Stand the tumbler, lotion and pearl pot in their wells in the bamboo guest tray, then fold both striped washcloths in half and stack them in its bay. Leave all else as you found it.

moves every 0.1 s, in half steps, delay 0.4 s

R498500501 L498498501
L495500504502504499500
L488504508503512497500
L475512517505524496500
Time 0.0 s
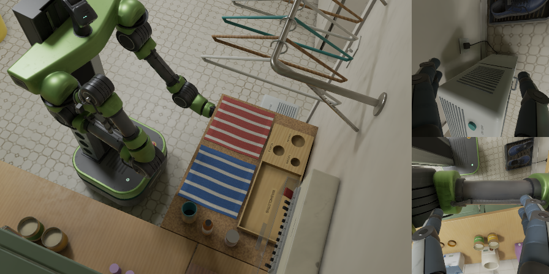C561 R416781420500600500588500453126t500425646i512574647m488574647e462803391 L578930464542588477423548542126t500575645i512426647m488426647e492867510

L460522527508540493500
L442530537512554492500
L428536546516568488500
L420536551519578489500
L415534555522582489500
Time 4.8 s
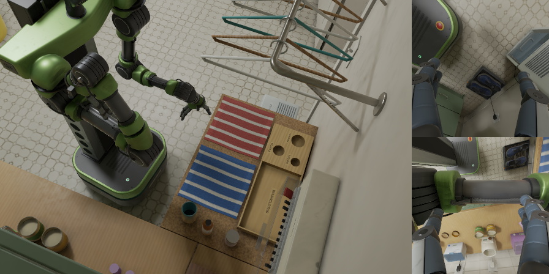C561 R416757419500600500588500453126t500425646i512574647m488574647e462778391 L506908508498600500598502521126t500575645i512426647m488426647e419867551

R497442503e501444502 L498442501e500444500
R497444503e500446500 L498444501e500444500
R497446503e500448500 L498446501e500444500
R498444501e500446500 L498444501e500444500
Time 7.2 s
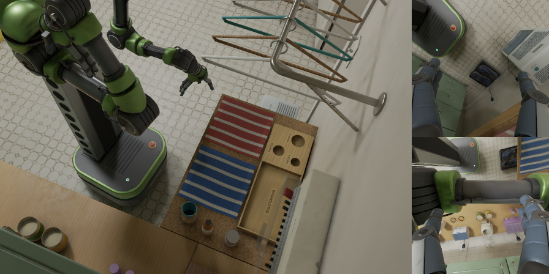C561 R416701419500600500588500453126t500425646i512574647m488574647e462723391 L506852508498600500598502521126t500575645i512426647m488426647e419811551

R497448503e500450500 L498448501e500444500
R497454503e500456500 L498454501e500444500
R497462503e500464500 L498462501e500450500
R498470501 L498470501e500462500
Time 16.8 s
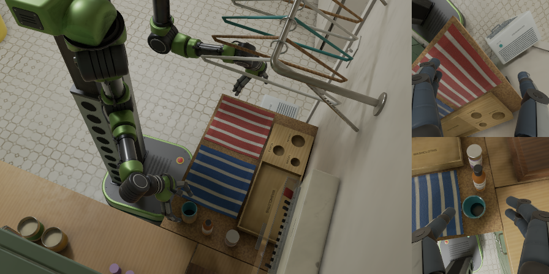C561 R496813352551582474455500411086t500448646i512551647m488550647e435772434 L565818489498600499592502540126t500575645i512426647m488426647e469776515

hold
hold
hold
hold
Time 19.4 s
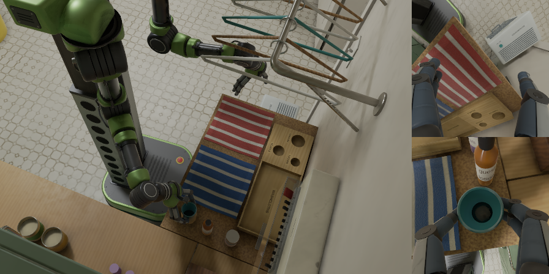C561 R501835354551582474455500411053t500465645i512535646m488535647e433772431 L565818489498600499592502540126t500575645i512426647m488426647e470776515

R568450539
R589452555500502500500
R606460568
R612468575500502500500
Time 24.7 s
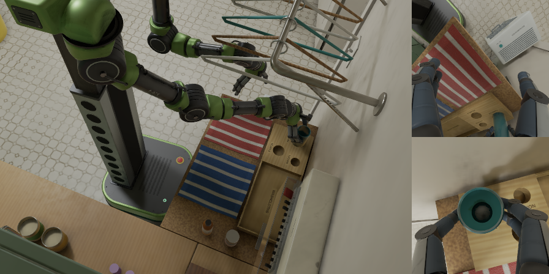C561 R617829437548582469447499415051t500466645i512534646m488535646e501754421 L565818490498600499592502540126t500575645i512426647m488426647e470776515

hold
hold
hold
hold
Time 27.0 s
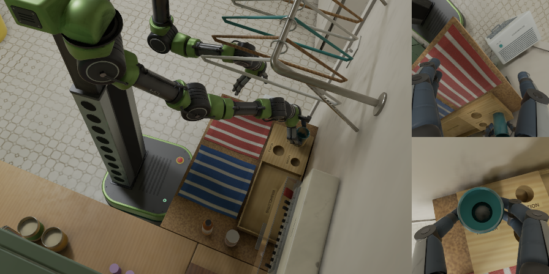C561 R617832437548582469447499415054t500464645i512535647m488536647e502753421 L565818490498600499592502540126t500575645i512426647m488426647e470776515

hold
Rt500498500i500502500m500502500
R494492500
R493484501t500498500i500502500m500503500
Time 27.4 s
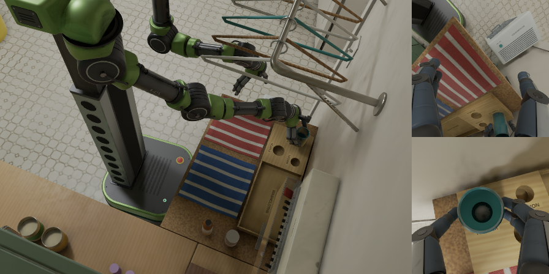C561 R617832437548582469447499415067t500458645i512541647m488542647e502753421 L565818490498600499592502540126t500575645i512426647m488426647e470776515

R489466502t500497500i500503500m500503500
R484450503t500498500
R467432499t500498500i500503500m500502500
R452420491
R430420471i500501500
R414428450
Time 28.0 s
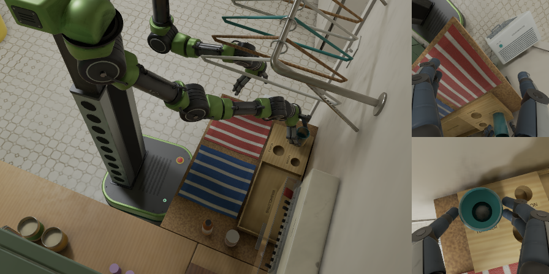C561 R616830438548582469447499415074t500454645i512544647m488545647e501754421 L565818490498600499592502540126t500575645i512426647m488426647e470776515

R402446426
R396462413t500503500i500498500m500498500
R394476404m500499500
R394484398t500506500i500496500m500496500
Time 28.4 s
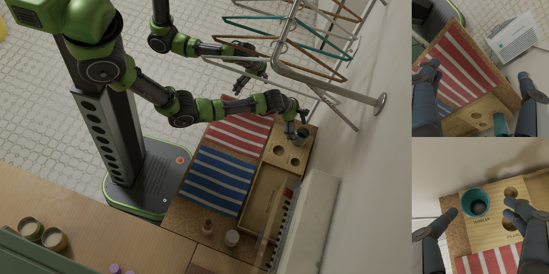C561 R611820437548582470447499415077t500452645i512547647m488546647e490762419 L565818490498600499592502540126t500575645i512426647m488426647e470776515

R396490397t500504500i500495500m500495500
R397494396t500504500i500497500m500497500
R397496396t500501500
R397496396i500499500m500499500
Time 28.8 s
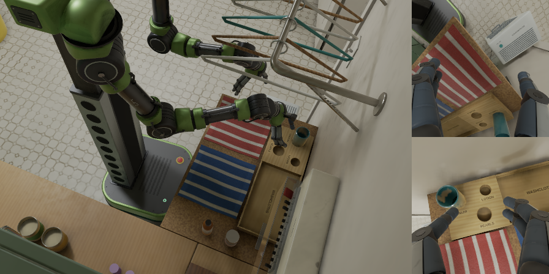C561 R594811424548582470447500415075t500454645i512546647m488546647e472771412 L565818490498600499592502540126t500575645i512426647m488426647e470776515

R397496396
R399496397
R399498397
R399498397
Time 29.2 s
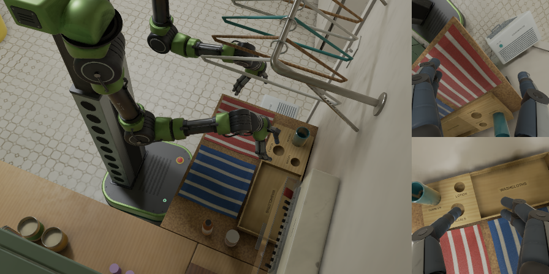C561 R579810409548582470447500415067t500458645i512542647m488542647e455775408 L565818490498600499592502540126t500575645i512426647m488426647e470776515

R399498397
R399498397
R399500397
R397500396499502498500
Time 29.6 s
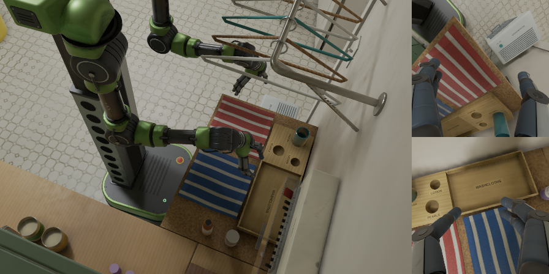C561 R561810390548582470447500415066t500458645i512542647m488542647e440776408 L565818489498600499592502540126t500575645i512426647m488426647e470776515

R397502396
R399504397
R401506400
R405510405
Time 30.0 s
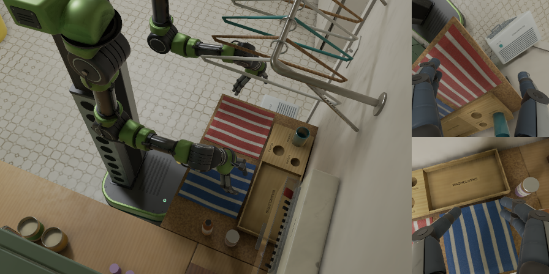C561 R544809372548582470448500415066t500458645i512542647m488542647e432775413 L565818489498600499592502540126t500575645i512426647m488426647e470776515

R421510423
R439508442
R464504465
R480502483
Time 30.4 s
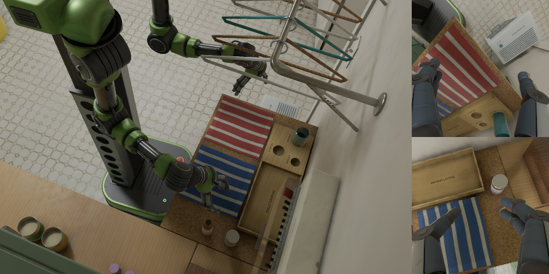C561 R530810357549582470447500415066t500458645i512542647m488542647e431774419 L565818489498600499592502540126t500575645i512426647m488426647e470776515

hold
R497500500
hold
hold
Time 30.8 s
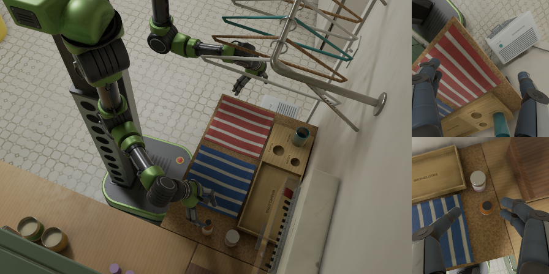C561 R517811345549582470447500415066t500458645i512542647m488542647e435775419 L565818489498600499592502540126t500575645i512426647m488426647e470776515

hold
hold
R500500503
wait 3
R499508498t500502500i500497500m500498500
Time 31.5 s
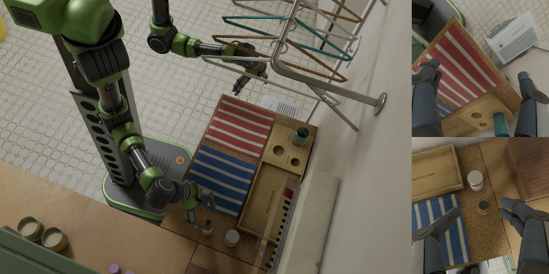C561 R516812344549582469447500415066t500458645i512542647m488542647e435775419 L565818489498600499592502540126t500575645i512426647m488426647e470776515

R496520495500498500500t500503500i500498500
R497544490t500507500i500495500m500495500
R498564486t500504500i500495500m500495500
R501580486t500501500i500499500m500499500
R504584489t500505500i500496500m500496500
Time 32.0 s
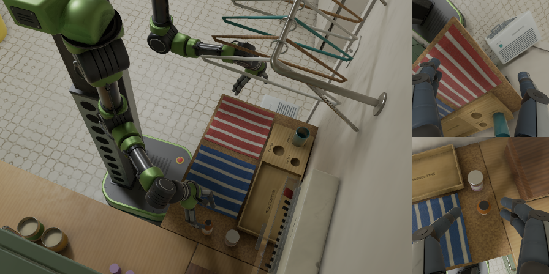C561 R516812344548582469447500415066t500459645i512541647m488541647e435775419 L565818489498600499592502540126t500575645i512426647m488426647e470776515

R505576493t500501500i500498500m500498500
R506564498t500504500i500497500m500497500
R504546499t500503500i500497500m500497500
R502530499500500500500t500511500i500489500m500489500
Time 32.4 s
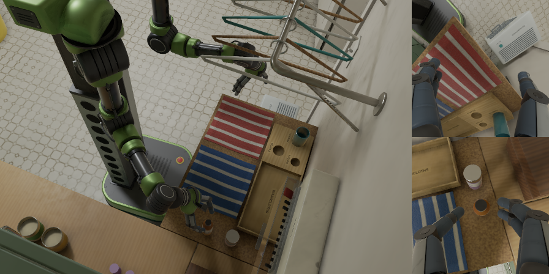C561 R517821342549582470448500415056t500463645i512537647m488537647e436775418 L565818489498600499592502540126t500575645i512426647m488426647e470776515

R500516500t500511500i500488500m500488500
Rt500505500i500489500m500488500
Rt500499500i500495500m500494500
Rt500503499i500499499m500499499
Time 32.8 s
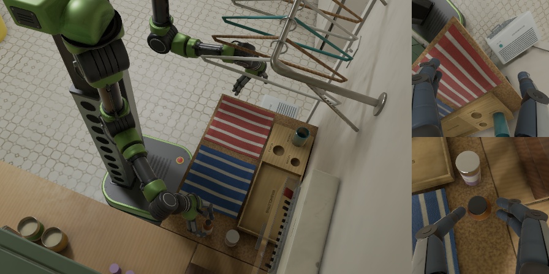C561 R518833341549582470448500415050t500467645i512534647m488535647e437775416 L565818489498600499592502540126t500575645i512426647m488426647e470776515

Rt500510498i500498499m500498499
R498498501t500514496i500495498m500495498
R500492500i500493498m500493498
R503484503i500491498m500491498
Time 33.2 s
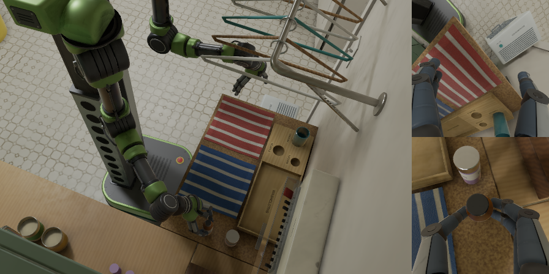C561 R518835341549582470448500415033t500473646i512524647m488523647e437775415 L565818489498600499592502540126t500575645i512426647m488426647e470776515

R516468513500498500500
R532454528
R556446547500494500500
R576446564500492500500
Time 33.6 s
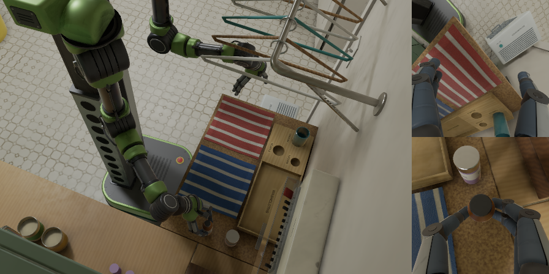C561 R518835341549582470448500415030t500477645i512525647m488525647e437775415 L565818489498600499592502540126t500575645i512426647m488426647e470776515

R595454577500490500500
R603464583500490500500
R608472586502490499500
R607478587502490499500
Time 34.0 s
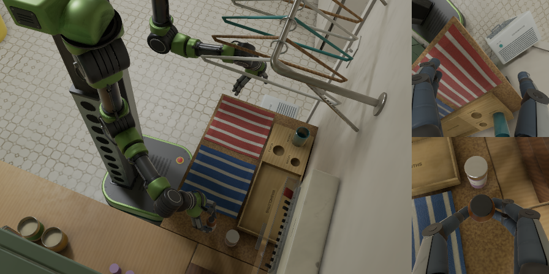C561 R522829344549582470449500414030t500477645i512525647m488524647e436775416 L565818489498600499592502540126t500575645i512426647m488426647e470776515

R608482589502490499500
R608486589500490500500
R610488588500488500500
R610492588500488500500
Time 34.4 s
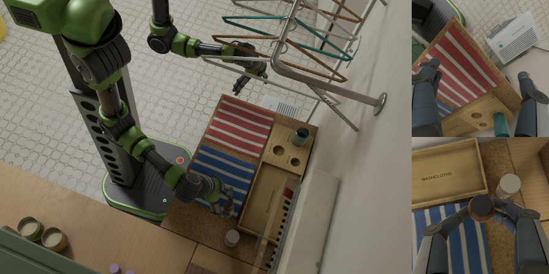C561 R539823357550583473453499412030t500477645i512525647m488524647e437776412 L565818489498600499592502540126t500575645i512426647m488426647e470776515

R610492588502488499500
R610492588502490499500
R610492588500490500500
R610494588500490500500
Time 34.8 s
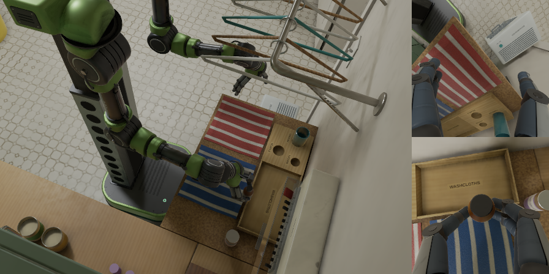C561 R557821371551583476458499409030t500477645i512525647m488524647e444776407 L565818489498600499592502540126t500575645i512426647m488426647e470776515

R610496588500490500500
R610498588499490498500
R608502586500490500500
R604508584500490500500
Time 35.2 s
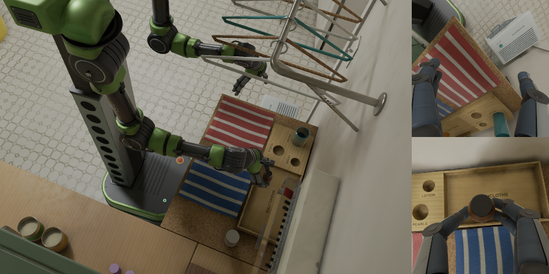C561 R573820383552583479463499407030t500477645i512525647m488524647e457775403 L565818489498600499592502540126t500575645i512426647m488426647e470776515

R594516575
R578522563
R551520544
R527516525
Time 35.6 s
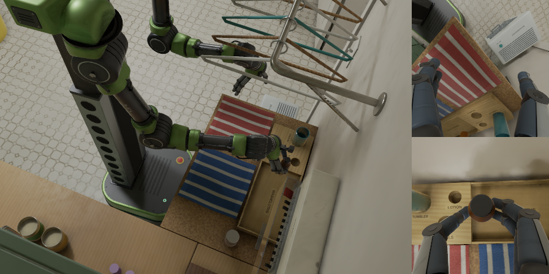C561 R594820399553583481469498405030t500477645i512525647m488524647e473770404 L565818489498600499592502540126t500575645i512426647m488426647e470776515

R509508511
hold
hold
hold
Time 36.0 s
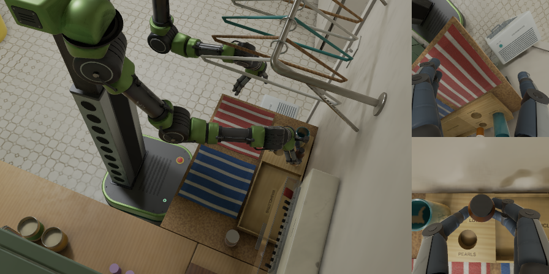C561 R608823411553583483471498404030t500477645i512525647m488524647e488764406 L565818490498600499592502540126t500575645i512426647m488426647e470776515

R499500498
R498502501
R498506501500500497500
R498508501
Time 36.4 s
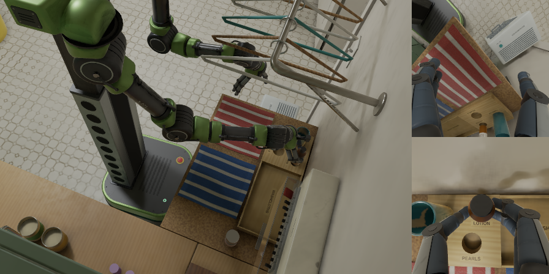C561 R610825412553583483471498404030t500477645i512525647m488524647e490763407 L565818490498600499592502540126t500575645i512426647m488426647e470776515

R497512500
R497512500
R497512500
R497512500
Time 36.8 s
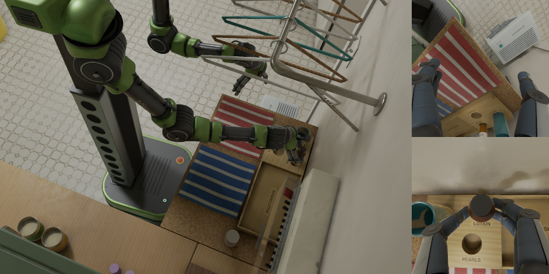C561 R610826412554583483471499404030t500477645i512525647m488524647e490763406 L565818490498600499592502540126t500575645i512426647m488426647e470776515

R497512500
R497514500
R497512500
R497514500
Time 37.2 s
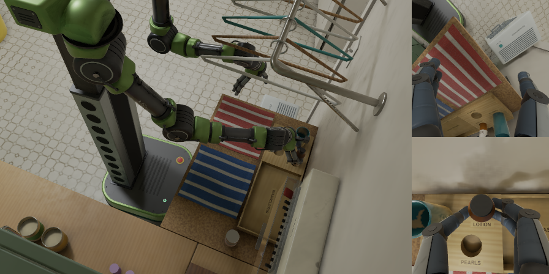C561 R610828412554582483471499404030t500477645i512525647m488524647e490763406 L565818490498600499592502540126t500575645i512426647m488426647e470776515

R497512500
R497512500
R497508500
hold
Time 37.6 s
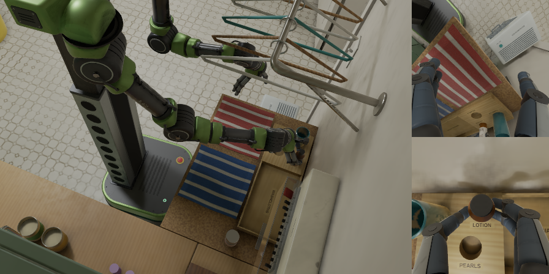C561 R610830412554582483471499404030t500477645i512525647m488524647e491762406 L565818490498600499592502540126t500575645i512426647m488426647e470776515

hold
hold
R497500500t500505499i500494499m500494499
Rt500501500i500499500m500499500
